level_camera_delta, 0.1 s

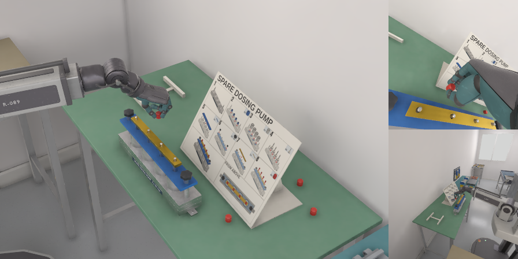R -125 1043 1384, 4 100 6, 94 -6 32, 9, tips 14 35 121, 23 60 122, 5 58 122, -8 28 64, -17 31 56. Base. Camera 1220, -1 63 78, 100 1 0

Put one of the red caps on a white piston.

R520496451500496499491t502521490i498489497m500490495r500500500l501500500 B500500500
